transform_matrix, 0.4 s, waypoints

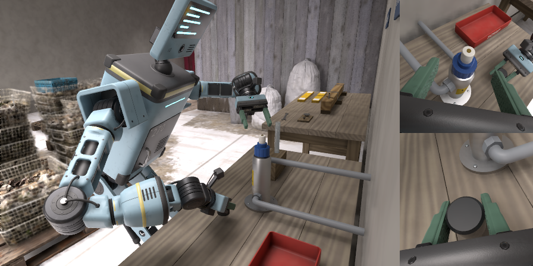R 428 -187 56, 25 76 -60, 95 -30 1, 41. L 499 -13 292, 39 -72 -57, -88 -47 -1, 75. Base. Camera 659 -931 566, -37 88 -31, 93 37 -5
right matrix: 0.173 0.954 0.246 0.428 0.571 -0.300 0.764 -0.187 0.803 0.008 -0.596 0.056; gripper: 0.041
left matrix: 0.261 -0.882 0.393 0.499 -0.510 -0.472 -0.719 -0.013 0.819 -0.013 -0.573 0.292; gripper: 0.075
base: 0.000 0.000 0.000

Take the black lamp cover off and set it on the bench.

right matrix: 0.170 0.954 0.247 0.427 0.580 -0.299 0.758 -0.187 0.797 0.015 -0.604 0.021; gripper: 0.075
left matrix: 0.260 -0.882 0.393 0.499 -0.510 -0.471 -0.719 -0.012 0.820 -0.014 -0.572 0.292
